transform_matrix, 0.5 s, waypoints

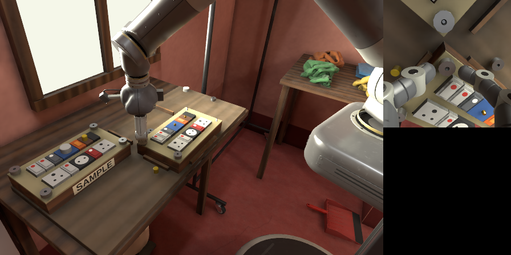R 559 329 99, 6 -8 -99, 82 -56 10, 29, tips 0 -28 175, 30 116 165, 0 25 178, -30 125 157. Camera 4 662 566, 59 -57 -57, -66 -75 7
matrix: 0.563 0.824 0.060 0.559 0.826 -0.558 -0.082 0.329 -0.034 0.095 -0.995 0.099; gripper: 0.029; thumb: 0.000 -0.028 0.175; index: 0.030 0.116 0.165; middle: 0.000 0.025 0.178; ring: -0.030 0.125 0.157

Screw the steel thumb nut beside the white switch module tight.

matrix: 0.017 1.000 0.000 0.559 1.000 -0.017 0.000 0.327 0.000 0.000 -1.000 0.087; gripper: 0.030; thumb: 0.000 -0.029 0.176; index: 0.030 0.125 0.157
